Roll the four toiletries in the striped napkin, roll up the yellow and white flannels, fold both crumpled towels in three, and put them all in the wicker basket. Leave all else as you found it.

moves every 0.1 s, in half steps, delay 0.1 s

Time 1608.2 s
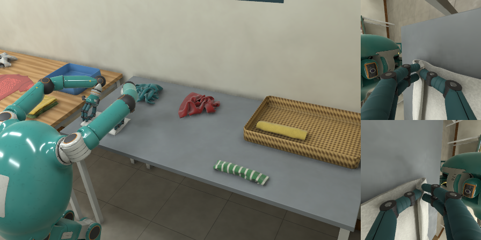C534 R384781659463569437465428440000t500493643i512509646m488509646e413723623 L338781685463569438534572560000t500507643i512490646m488490646e292724693

hold
hold
R500498500506500494500 L501498502507500496500
R500498500515500490500 L501496502514500492500
R500496500523500488500t500504498i500495498m500495498 L500496500522500486500t500496499i500505498m500505498
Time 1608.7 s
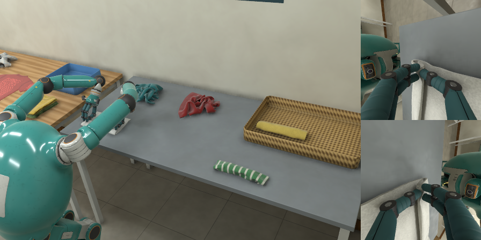C534 R384781660466573441463432437000t500493644i512509646m488509646e415720622 L338781685465573441536568564000t500507643i512490646m488490646e290722694

R499496498528500485500t500498501i500499500m500500499e525452466 L500496500527500483500t500502501i500501499m500501499
R500494500532502483500t500495502i500502501m500503501 L501494502529500482500t500506502i500498500m500498500
R500496500531502481500t500493502i500505501m500505501 L501496502529500482500t500508502i500496500m500496500
R500498500527500483500t500493502m500505501 L501498502528500485500t500508502i500495501m500495501
R501498502525500487500t500495500i500504500m500504500 L503496501525500487500t500506501i500495501
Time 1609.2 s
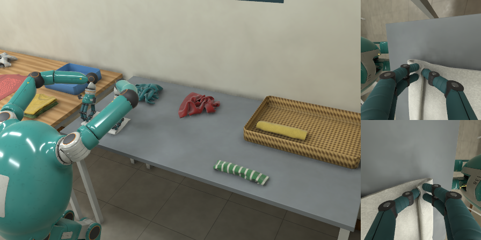C534 R384781660479591463454458422009t500486646i512513647m488513647e421709613 L339780686478590463545543578010t500514645i512487646m488487646e279713695

R501498502519500490500t500497500i500503500m500503500e510476476 L501498502519500490500t500503500m500497500
R501498502516500491500t500497500i500503500m500503500 L502498504515500490500t500503500i500496500m500496500e482478496
R500498504514500492500t500497500i500503500m500503500 L502500504513500491500
R502498504512500493500t500497500i500504500m500504500 L502496504514500492500t500503500i500497500m500496500
R503500501512500493500t500497500i500504500m500504500 L501500502514500492500t500503500i500497500
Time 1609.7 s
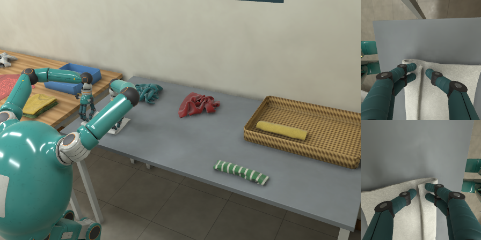C534 R385780661487597478452474416019t500481646i512517647m488517647e423704608 L339780687487597477549526583019t500519646i512482647m488482647e274708694

R501500502512500493500t500497500m500504500 L501498502512500493500t500503500i500497500m500497500
R501500502510500493500i500502500 L501500502511500494500
R501500502508502493500e499486494 L502500504507500496500
R501500502i500501500 L501500502504500498500
hold
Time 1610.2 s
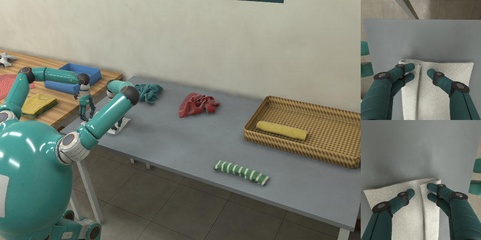C534 R385780662492599486450484415025t500479646i512520647m488521647e423701606 L340780688491599486550517585025t500521646i512479647m488479647e272706693

hold
hold
R500498500502498499500 L500498500502500499500
R500494500504498498500t500499500i500501500 L500494500504500498500t500501500i500499500m500499500
R500492500505500497500 L500492500505500497500
R500490500505500497500m500501500 L500490500506500494500
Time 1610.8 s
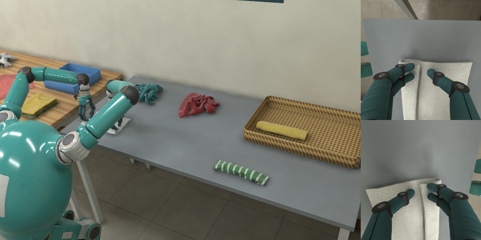C534 R385780662493599487450486414026t500478646i512521647m488521647e424701605 L340779688492599487550515585026t500522646i512479647m488479647e271705693

R501488502507500496500t500499500 L501488502506500494500
R501488502507500496500t500499500i500501500 L501488502507500496500t500501500i500499500m500499500
R501490502507500496500m500501500 L500490500507500496500
R501490502507500496500 L500490500507500496500
R500492500505500497500 L500492500505500497500
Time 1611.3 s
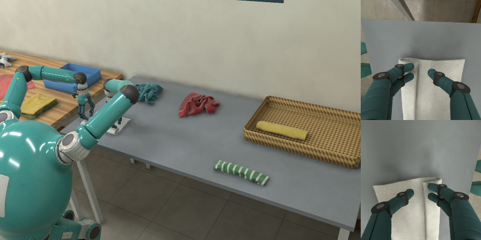C534 R386777663497600494450493414028t500477646i512522647m488522647e424698603 L340776688497600494550507586028t500523646i512478647m488478647e268703693

R500494500504500498500 L501494502504500498500
hold
hold
R500500500
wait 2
R503500510t500499500 L504500507502500499500
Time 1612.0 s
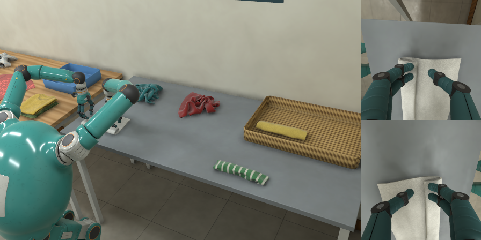C534 R386776663498600496450495414028t500477646i512522647m488522647e424698602 L340775689498600496550505586029t500523646i512478647m488478647e268702692

R507502521502500499500i500501500m500501500 L510502515t500501500i500499500m500499500
R511502533e488502516 L517504527502500499500
R514502542504500500500t500499500e485504522 L521504534504500498500
R514502547 L522502536
R516504546504500498500m500501500 L523502538504500498500t500501500i500499500
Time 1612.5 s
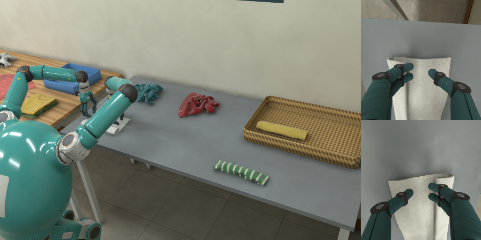C534 R389776672498600498450497413031t500476646i512523647m488523647e421699607 L345776696499600498550502586030t500524646i512477647m488477647e271704693

R516506546 L523504538
R515506544504500498500 L521506534504500498500
R512508535 L517510527
R510512527 L513512520
R507516521 L511514517
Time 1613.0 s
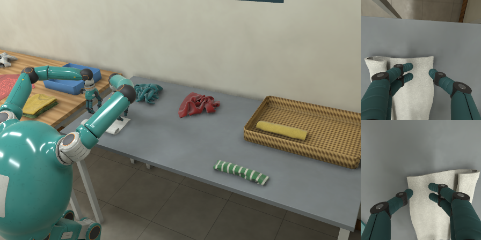C534 R392779682499600500450499413031t500475646i512523647m488524647e418704613 L350778704500600500551500586031t500525646i512476647m488477647e277707693

R507516517e491506512 L508516514
R504514512 L505514509
R502510508 L503510505
L504504503
L501502502
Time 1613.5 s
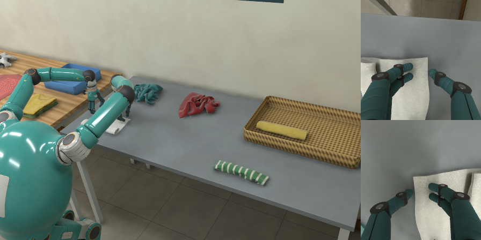C534 R393782685499600500450499413031t500475646i512523647m488524647e417706615 L351781706500600500551500586031t500525646i512476647m488477647e278709693

L500500500
hold
hold
R500504500 L500504500
R499508498 L499508498
R498510496 L498510496
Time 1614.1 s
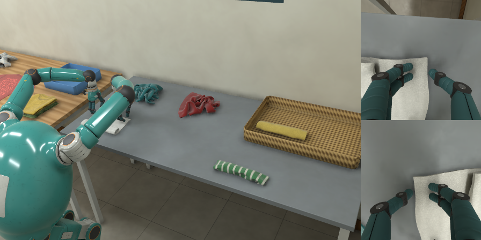C534 R393783685499600500450500413031t500475646i512523647m488524647e417706615 L351782706500600500551500586031t500525646i512476647m488477647e278709694

R498508496501502497500 L498508496
L497506499
R499504498500500500500i500501500 Lm500499500
Ri500502500 Li500499500
L500504500
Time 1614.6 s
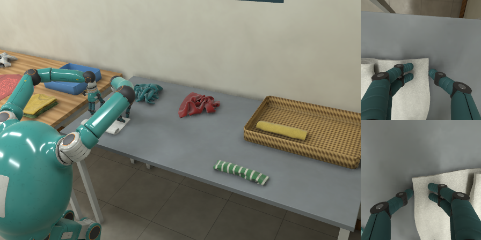C534 R393783685500600500449500414030t500475646i512522646m488523647e417706615 L351783706500600500550500586031t500525646i512477646m488477646e278710694

Rt500501500i500501501m500499500 Lt500499499i500499500m500499500
R502504499t500507498i500496499m500495499 L500506500t500494498i500503499m500503499
R502506499t500513496i500491498m500491498 Lt500497499i500502500m500502500
Rt500517494i500488497m500488496 Lt500494498i500504499m500504499
R501506502t500511496i500491498m500491497 L499506503t500488496i500509498m500509498
R501506502t500503500i500496500m500496500 L499508503t500483494i500513496m500513496
Rt500498502i500500501m500500501 Lt500488496i500510498m500510497
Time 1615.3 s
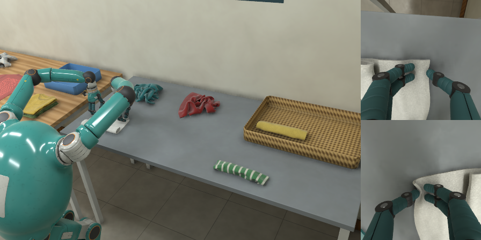C534 R393784684500600500449500414004t500491641i512512644m488513643e417706615 L351783706500600500550500586015t500515642i512483644m488483645e278710694

R500506500t500496503i500502502m500501502 Lt500496500i500504500m500505500
L500506500t500501502i500500501m500501501
Rt500497502i500503502m500502502 Lt500503503i500499502m500500502
Lt500503502i500498502m500499501
R501508502t500498501 L501508502i500497502
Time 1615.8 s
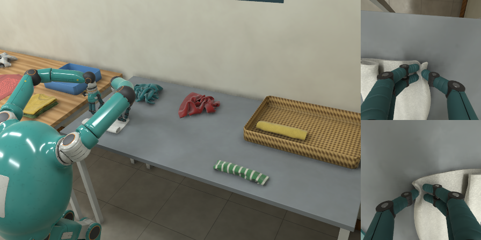C534 R393784684500600501449501414009t500486645i512512644m488513645e417706615 L351783705500600500550500586006t500512643i512489644m488489645e278710694

Lt500502501m500498501
R500508500t500498500i500504502m500503501 Lt500503501i500496502m500497501
Rt500496501i500506502m500505502 Lt500506502i500494502m500495502
Rt500495501i500507502m500506502 L500506500t500507501i500493502m500493502
Ri500508502 L500508500t500507501i500493502m500493502
Ri500508502m500507501 L500508500t500506501i500492502m500492502
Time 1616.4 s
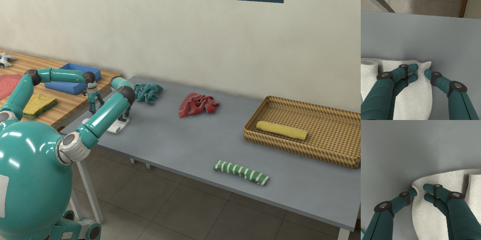C534 R393784685500600501449501414016t500481646i512513645m488514645e417706615 L351783706500600500550500586015t500518645i512486645m488486645e278710694

R499506498t500501500i500506503m500506502 Lt500502501i500495502m500496502
Ri500506503 Lt500496499i500500501m500501500
R499508498t500503499i500503502m500501501 Lt500489497i500506499m500506499
Rt500506498i500499500m500497500 Lt500483494i500510497m500511497
Rt500510497i500496499m500493499 L498506501t500483493i500512496m500512496
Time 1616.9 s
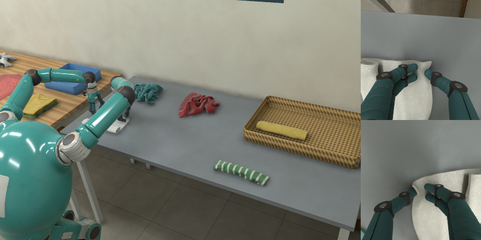C534 R393784685500600501449501414014t500483645i512514645m488515646e417706615 L351783705500600500550500586005t500511643i512489644m488489644e278710694

R502508499t500514494i500492497m500490496 Lt500487494i500510496m500511496
Rt500513494i500491497m500489496 L501506502t500493497i500506499m500507498
Rt500507497i500494499m500493498 Lt500497499i500502500m500504499
Rt500502500i500498500m500497500 L501506502t500500501i500500501m500501500
R501506502t500500501i500499501m500499501 L501508502t500501501i500499501m500500501
R501508502t500499501i500501501m500500501 Lt500502501i500498501m500499501
Rt500498501i500501501m500500501 Lt500503502i500498502
Rt500500501i500500501 Lt500502501
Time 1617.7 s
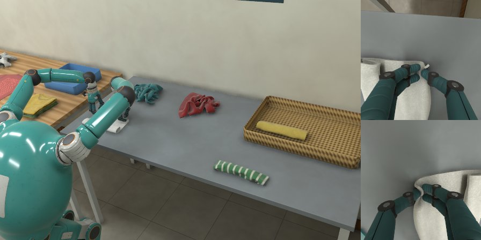C534 R393784684500600501449501414003t500490644i512510645m488510645e417706615 L351783705500600500550500586002t500510643i512491644m488491644e278710694

Rt500502499i500499500m500498499 L501508502t500498499i500501500m500502500
Rt500506498i500497500m500496499 Lt500494498i500503499m500504499
Rt500512494i500492497m500491496 L501508502t500488495i500508497m500509497
Rt500517492i500487495m500487495 Lt500483492i500512495m500513495
R501506502t500518490i500486494m500485493 Lt500482490i500514494m500515494
Ri500486494 Lt500482490i500514494
R503508501t500518490i500486494m500485493
Lt500482490m500515493
Li500514494
hold
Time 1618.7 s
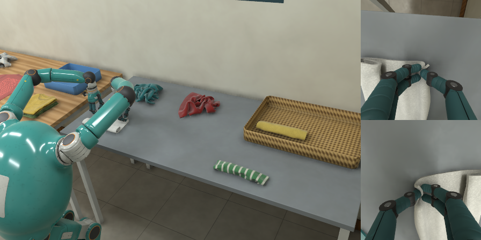C534 R393784684500600501449500414000t500493643i512508644m488508644e417706615 L351783705500600500550500586000t500507643i512493644m488493644e278710694

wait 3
R500502500 L498500501
R499494498 L498494496501500502500
R497484495i500486494 L497484495
R494474489 L495476491t500482490
R491470487m500485494 L493472488502500499500
R490472485503498496500 L494474485504500498500
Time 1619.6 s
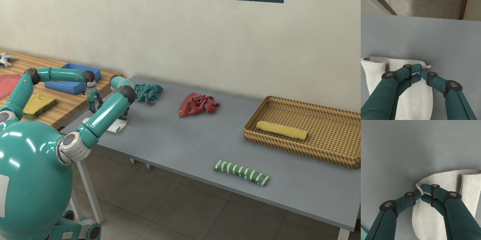C534 R392780683500600500449500414000t500493643i512507644m488507644e418704613 L350779704500600501550500586000t500507643i512494644m488493644e277707693

R491474484504498495500i500486494 L491476484505500497500
R490474482505500497500t500518490 L490478482505500497500
R490476482504500498500e500474484 L490478482505500497500
R490476482504500498500 L490478482505500497500
R487478480505500497500m500485493 L490478481505500497500
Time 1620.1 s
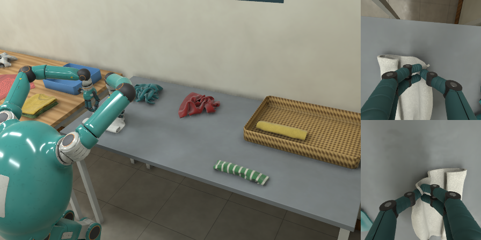C534 R389773679503600504450505414000t500493643i512507644m488507645e419697608 L348773700502600506550494586000t500507643i512494644m488493644e272703692

R486480478505500497500 L489482479505500497500
R488480477507500496500 L489484479505500497500
R488482477505500497500i500486494 L489484479505500497500
R485482476505500497500t500519489 L489486479505500497500
R485484476507500496500 L489488479504500495500m500515493
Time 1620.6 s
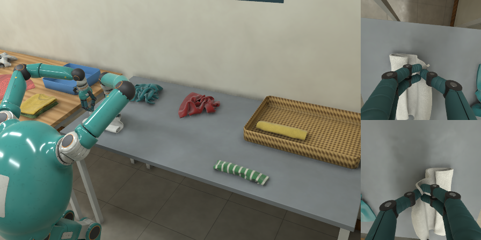C534 R386767673506599510450512414000t500493643i512507644m488506645e420693603 L345768694505599511550488586000t500507643i512494644m488493644e267699691

R487488475507500496500 L488490477507500496500
R486490474507500496500 L485492476507500496500
R485494472506500494500 L487494475507500496500t500481489e485484492
R485498472506500494500 L487498475507500496500i500514493
R484502470507500496500e509502488 L485500476507500496500
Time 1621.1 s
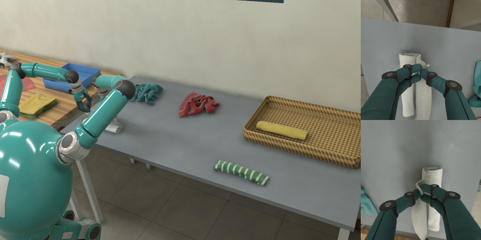C534 R382764666510598517451520415000t500493643i512506644m488506645e421689598 L341766688509598518549480585000t500507643i512494644m488494644e262696690

R483502473507500496500 L485504476507500496500
R486508474507500496500 L488506477507500496500
R486512474507500496500 L488510477507500496500
R486516474507502496500 L489514479507500496500
R485518476507502496500 L490516481509500495500
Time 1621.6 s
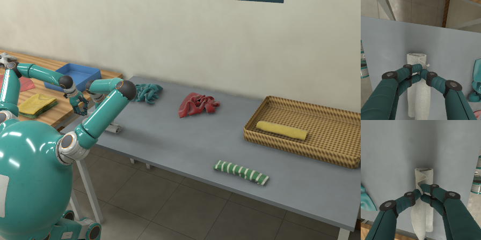C534 R378766659514596524452527417000t500493643i512506644m488506645e423689595 L338767682513596524548472583000t500507643i512495644m488494644e260695689

R487522480507500496500 L490518482507500496500
R490524481506500494500 L491520484507500496500
R490526482506500494500 L492522486507500496500
R491526484505500497500 L492522486505500497500
R493522488504500498500 L494518489504500498500e503498501
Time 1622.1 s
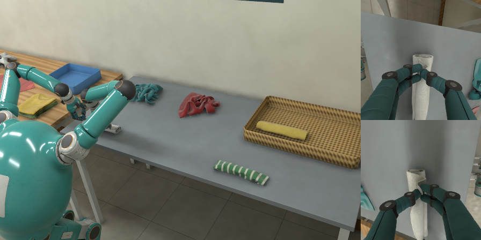C534 R375772654518594530453535419000t500493643i512506644m488506645e422689597 L335772678517593531547465581000t500507643i512495644m488494644e260696690

R496516493504500498500 L496512493503500496500
R498510496
L497502499
hold
hold
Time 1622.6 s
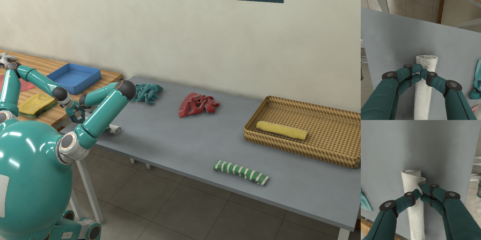C534 R374775652519593532453537420000t500493643i512506644m488506645e422690598 L334775677519593533546462580000t500507643i512495644m488494644e260696689

R498502496 L499502498499500503500
R497504495498500501500 L498504496496502502500
R496506493496500502500 L497506495496502502500
R495506496497500504500 L497506495496500502500
hold
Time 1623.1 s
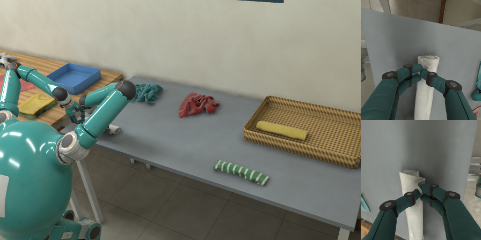C534 R373776651518594530453535419000t500493643i512506644m488506645e422691598 L334776676517594530547465581000t500507643i512495644m488494644e260696690

R499500498498500501500
hold
hold
R500500500496500502500t500517491i500488495m500487494 L499498498495500503500t500483491i500511495m500513494
R499500498491498505500t500515492i500489495m500489495 L498498496491500505500t500486493i500510496m500511496
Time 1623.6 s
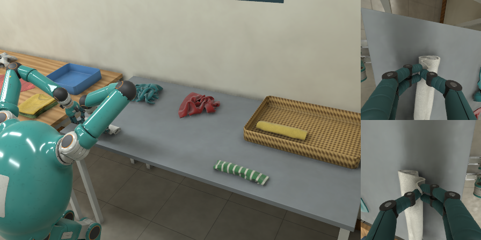C534 R373776651517594529452533419000t500493643i512506644m488506645e422691598 L334776675516594529548467581000t500507643i512495644m488494644e260696690

R498498496486500508500t500510495i500493497m500493497e503500496 L497498495486500508500t500490495i500506497m500507497
R497498495482500510500t500499500i500502500m500502500 L497500495482500510500t500501499i500497500m500498500
R497498495482500512500t500491502i500509502m500510502 L495498496481500510500t500510502i500490502m500491502
R497498495483500511500m500509502 L495496496482500510500t500509502
R497498495484500509500t500486502i500513502m500513502 L497496495484500509500t500514502i500487502m500487501
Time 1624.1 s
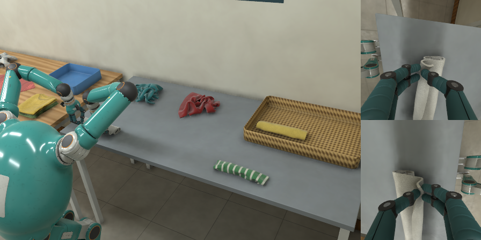C534 R372776649508599514450516415009t500487645i512513646m488513646e424692597 L333775674508599514550484585009t500513644i512488646m488488646e260697690

R497496495486500508500t500494501i500506501m500505501 L497498495484500509500t500506501i500494501m500494500
R497496495486500508500t500492500i500508500m500508500 L497498495487500509500t500508500i500492500m500492500
R498496496486500508500t500497500i500503500m500503500 L497496495487500509500t500504500i500496500m500496500
R498496496489500506500t500494500i500506500m500506500e499500503 L497496495489500506500t500506500i500494500m500494500
R498496496493500504500i500504500 L499498498493500504500
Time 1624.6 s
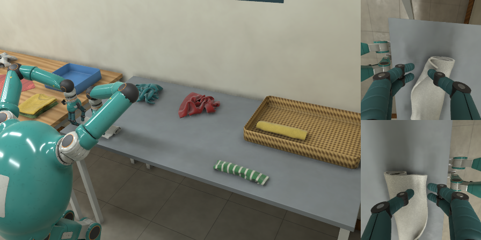C534 R371775648501600502450502414028t500477645i512522647m488522647e424694598 L332774672501600502550498586029t500524645i512478647m488478646e261698691

Rt500497500 L499498498495500503500
R500502500498500501500
hold
hold
hold
R501494502t500499500i500501500m500501500 L499494498t500501500i500499500m500499500
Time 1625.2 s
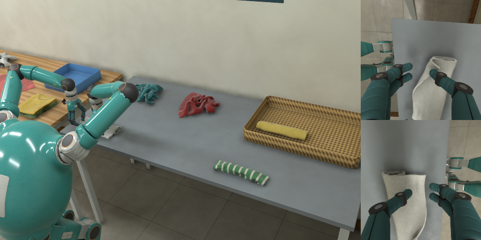C534 R371775647500600500450500414034t500474646i512525647m488525647e424694599 L331774672500600500550501586034t500526645i512475647m488475646e261699691

R500488504t500497500i500503500m500504500 L499484498502500499500t500503500i500496500m500497500
R500482509 L501476497
R500480513t500497500i500503500 L503472496t500504500i500496500m500496500
R502484520t500495500i500505500m500505500 L513474502t500505500i500495500m500495500e507484492
R501490527t500497500i500504500m500503500 L522482506
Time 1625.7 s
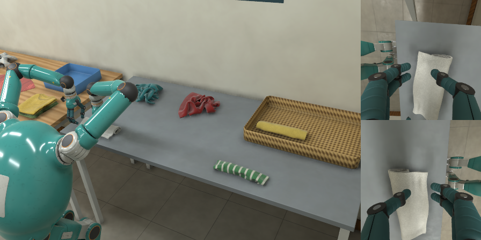C534 R371771651500600500450500414044t500469646i512530647m488530647e423693599 L333768672500600500550500586045t500531645i512470647m488470647e261696690

R501492531t500493500i500507500m500507500e488498516 L528488510t500507500i500494500m500493500
R502492533t500497500i500503500m500503500e488496516 L529490512t500504500i500496500m500496500
R503494530501500502500t500493500i500507500m500507500e490500515 L526496515t500507500i500493500m500493500
R504498528t500497500i500503500m500503500 L526504518t500503500i500496500m500496500
R505502527t500493500i500507500m500507500 L525510521t500506500i500493500m500493500
